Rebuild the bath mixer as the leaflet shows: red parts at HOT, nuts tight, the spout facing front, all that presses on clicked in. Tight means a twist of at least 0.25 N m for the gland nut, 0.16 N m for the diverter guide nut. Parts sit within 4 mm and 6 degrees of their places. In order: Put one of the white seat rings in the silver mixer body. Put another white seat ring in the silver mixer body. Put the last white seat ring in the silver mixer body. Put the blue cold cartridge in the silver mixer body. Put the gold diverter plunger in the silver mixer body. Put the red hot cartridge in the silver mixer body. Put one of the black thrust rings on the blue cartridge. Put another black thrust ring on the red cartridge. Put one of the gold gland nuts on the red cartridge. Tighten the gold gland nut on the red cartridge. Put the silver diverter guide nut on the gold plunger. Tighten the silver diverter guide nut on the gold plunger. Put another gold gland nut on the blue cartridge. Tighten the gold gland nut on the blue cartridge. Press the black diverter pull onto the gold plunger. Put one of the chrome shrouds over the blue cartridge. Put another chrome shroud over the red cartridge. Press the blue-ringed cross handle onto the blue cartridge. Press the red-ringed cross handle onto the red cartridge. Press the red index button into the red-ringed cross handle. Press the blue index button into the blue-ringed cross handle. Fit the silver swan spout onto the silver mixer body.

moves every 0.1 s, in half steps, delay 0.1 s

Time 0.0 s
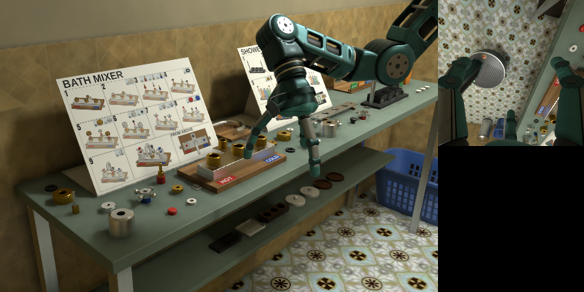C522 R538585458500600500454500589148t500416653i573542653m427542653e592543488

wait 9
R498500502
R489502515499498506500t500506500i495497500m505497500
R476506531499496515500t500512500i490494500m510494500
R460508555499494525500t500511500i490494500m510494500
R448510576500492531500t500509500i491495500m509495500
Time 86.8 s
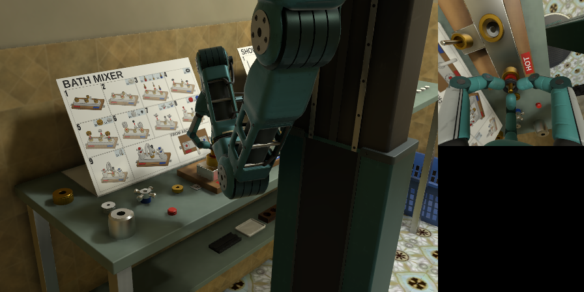C522 R499605509500600500495500400023t500479636i517510636m483510636e514593447

R500518500i497497498m503497498
R500510500i497497498m503497498
Ri497497498m503497498
Ri497497498m503497498
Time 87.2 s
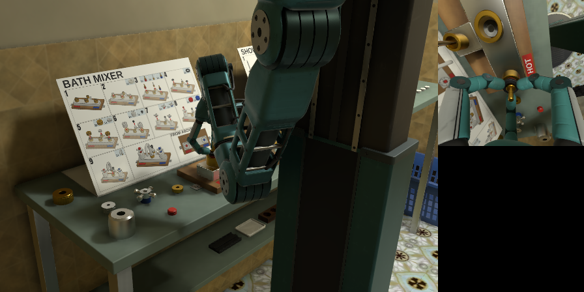C522 R499607509500600500495500400023t500479636i517510636m483510636e515594445

Ri497496498m503497498
Ri497496498m503497498
Rt500502499i498498499m502498499
R500498500t500500499i499500500m501500500
R500496500t500499500i501501500m499501500
Rt500498500i502501500m498501500
R493492497t500497501i503502500m497502500
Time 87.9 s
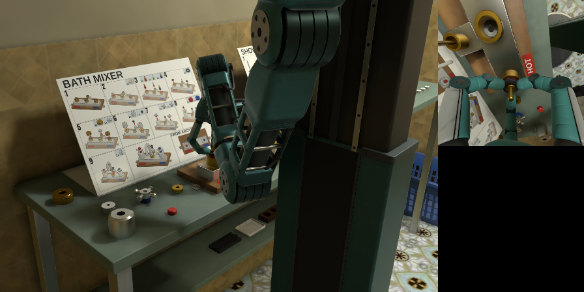C522 R499607509500600500495500400024t500479636i517510636m483510636e514594446

R483480495t500494500i506504500m494504500
R457474488t500495500
R426478478
R406488470
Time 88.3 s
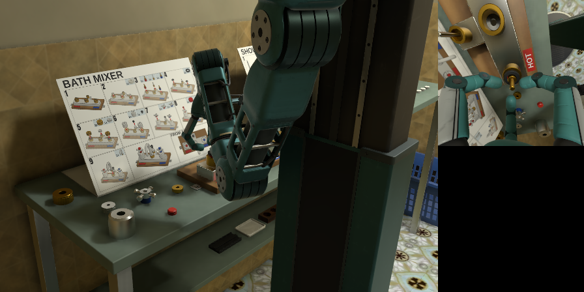C522 R493603507500600500495500400037t500473636i523513636m477513636e509592447

R402496471
R420500475
R444500483
R469500490
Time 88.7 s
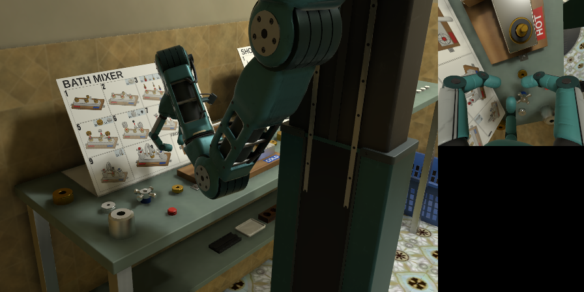C522 R474602501500600500495500400038t500472636i524514636m476514636e501590445

hold
R498500500
R500500500
hold
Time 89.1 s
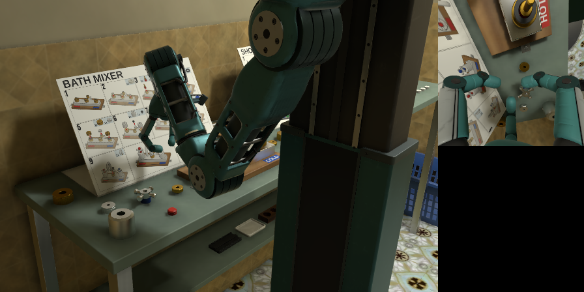C522 R472602501500600500495500400038t500472636i524514636m476514636e500590445

Rt500498502i502501502m498501502
Rt500486511i512507511m488507511
Rt500466517i530517517m470517517
Rt500453514i540523514m460523514
Rt500464506i536521505m464521505
Rt500476499i522513499m478513499
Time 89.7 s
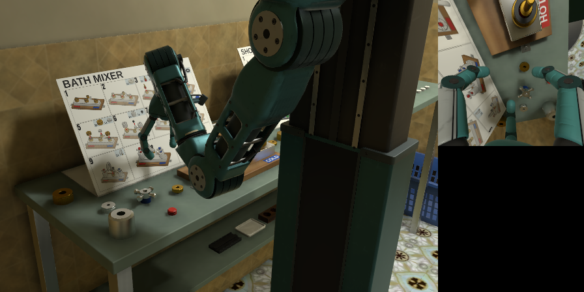C522 R472602501500600500495500400118t500432655i558533655m442533655e500590445

hold
hold
hold
Rt500510500i496497500m504497500
R500498500t500513500i491495500m509495500
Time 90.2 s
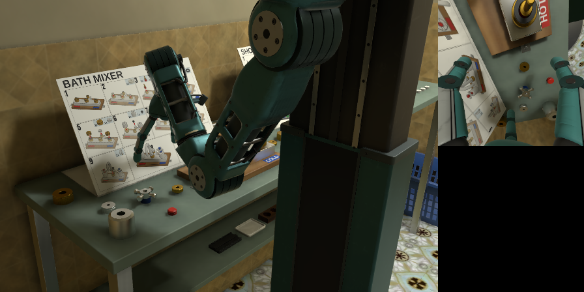C522 R472602501500600500495500400148t500416653i573542653m428542653e500590445

R500496500t500511500i491495500m510495500
Rt500507499i491495499m509495499
R500496500t500505499i491495499m509495499
Rt500504500i491495500m509495500
